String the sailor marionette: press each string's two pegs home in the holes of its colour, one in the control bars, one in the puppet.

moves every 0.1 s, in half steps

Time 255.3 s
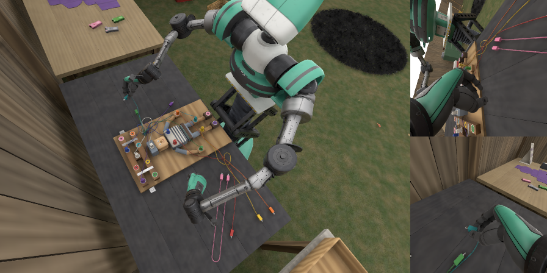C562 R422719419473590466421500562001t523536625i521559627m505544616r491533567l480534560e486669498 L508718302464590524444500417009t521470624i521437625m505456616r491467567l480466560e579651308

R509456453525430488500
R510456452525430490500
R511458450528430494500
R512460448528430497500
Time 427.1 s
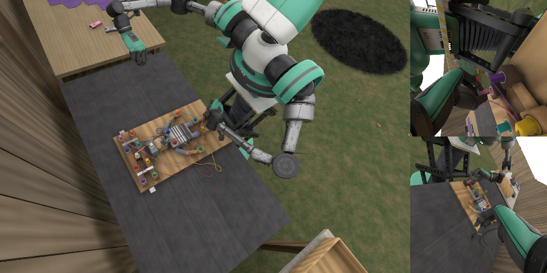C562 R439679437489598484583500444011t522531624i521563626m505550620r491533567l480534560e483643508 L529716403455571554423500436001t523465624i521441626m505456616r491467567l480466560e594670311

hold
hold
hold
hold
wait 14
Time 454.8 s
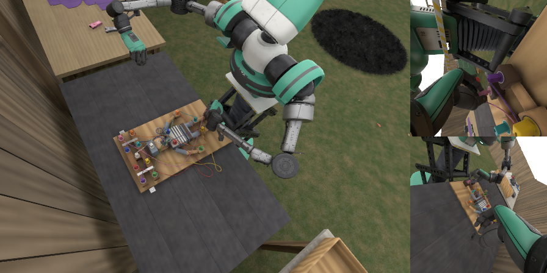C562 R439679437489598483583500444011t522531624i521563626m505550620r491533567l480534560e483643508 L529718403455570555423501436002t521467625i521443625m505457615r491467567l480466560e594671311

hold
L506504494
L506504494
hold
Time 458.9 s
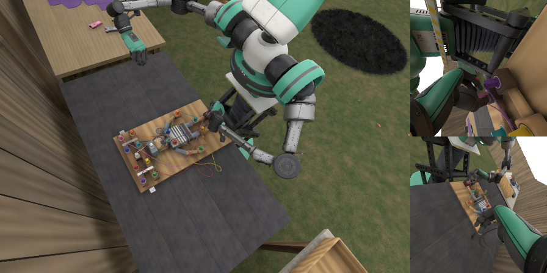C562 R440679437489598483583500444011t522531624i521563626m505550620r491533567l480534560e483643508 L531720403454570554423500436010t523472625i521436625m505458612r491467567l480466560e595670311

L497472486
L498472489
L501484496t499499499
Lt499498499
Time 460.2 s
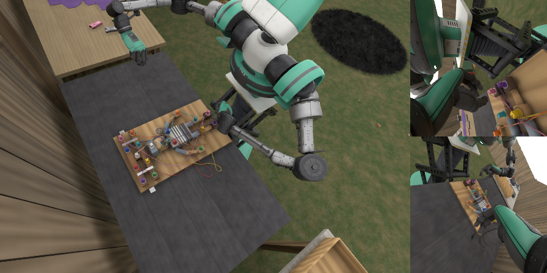C562 R440679437489598483583500444011t522531624i521563626m505550620r491533567l480534560e483643508 L536700384454578542433500425011t522470625i521436625m505451618r491467567l480466560e610656305

L512430388484470480500
L513448379485470478500
L513470372487470477500
L513486367488470478500
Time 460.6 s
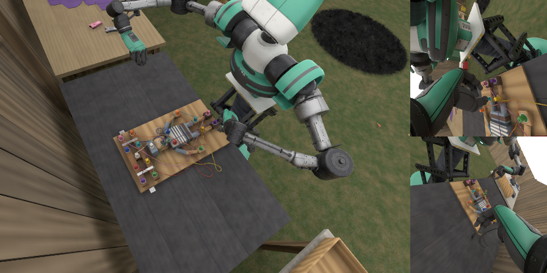C562 R439679437489598483583500444011t522531624i521563626m505550620r491533567l480534560e483643508 L538689360459588524450500413011t522470625i521436625m505451618r491467567l480466560e622645304

L511494366489470476500
L513498367490470475500
L511500366490468475500
L512500373491472477500
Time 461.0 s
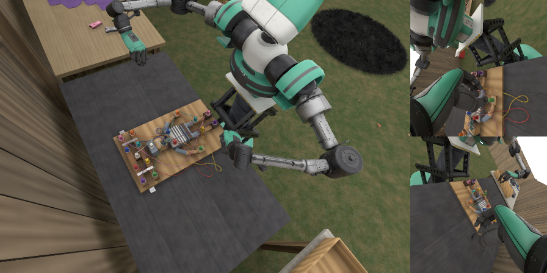C562 R440679437489598483583500444011t522531624i521563626m505550620r491533567l480534560e483643508 L541689337469594512466501406011t522470625i521436625m505451618r491467567l480466560e627642305

L509500391494476480500
L507500416495482485500
L505502438497488491500
L504500462
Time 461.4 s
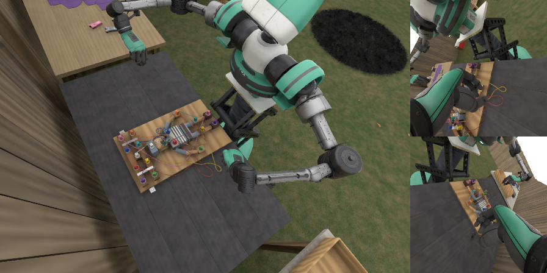C562 R439679436489598484583500444011t522531624i521563626m505550620r491533567l480534560e483643508 L543689316479598505481501402011t522470625i521436625m505451618r491467567l480466560e626642305

L501500484499498497500
L499500497
hold
hold
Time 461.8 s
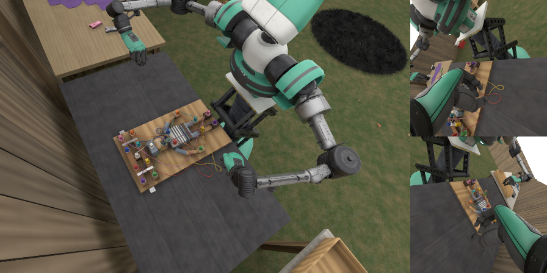C562 R439679437489598484583500444011t522531624i521563626m505550620r491533567l480534560e483643508 L543689313480598504483501401011t522470625i521436625m505451618r491467567l480466560e625643305

hold
hold
hold
hold
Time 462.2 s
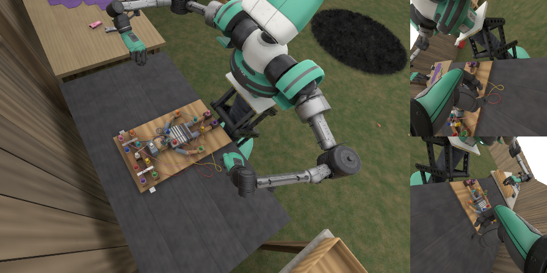C562 R439679437489598484583500444011t522531624i521563626m505550620r491533567l480534560e483643508 L543689313480598504483500401011t522470625i521436625m505451618r491467567l480466560e625643305

hold
hold
hold
hold
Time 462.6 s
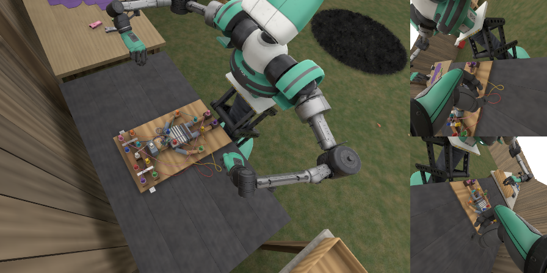C562 R439679437489598484583500444011t522531624i521563626m505550620r491533567l480534560e483643508 L543689313480598504483500401011t522470625i521436625m505451618r491467567l480466560e625643305

done
